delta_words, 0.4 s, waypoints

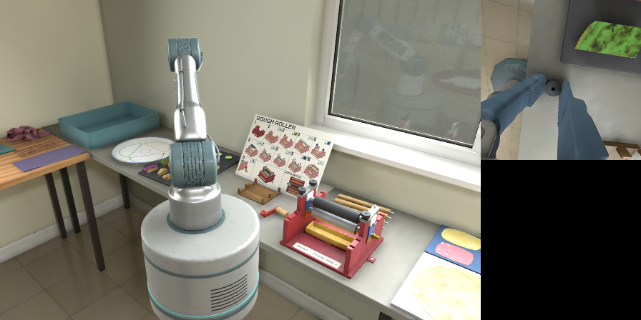R -191 825 1388, 5 100 4, 68 -7 73, 27. Base. Camera 838, 0 43 90, 100 0 0

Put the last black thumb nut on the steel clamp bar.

R left 1 up 1 near 1 tipaway 0 close 12 B500500500
